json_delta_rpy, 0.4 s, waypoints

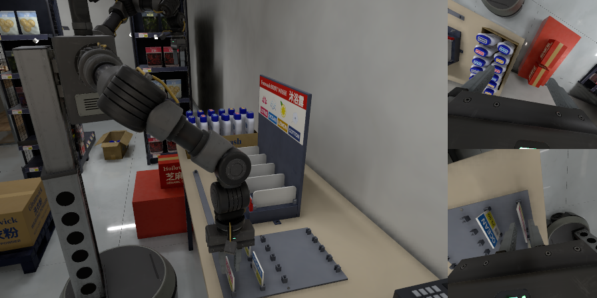R 274 -699 55, 0 0 -100, -98 21 0, 24. L 494 343 449, 0 0 -100, 0 100 0, 110. Base. Camera 25 -1207 607, 39 84 -38, 90 -43 -1

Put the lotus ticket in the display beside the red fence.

{"right": {"position": {"x": -0.2, "y": 0.2, "z": -14.6}, "rotation": {"roll": -0.1, "pitch": -0.1, "yaw": 0.0}}, "left": {"position": {"x": 0.1, "y": 0.1, "z": -0.1}}}
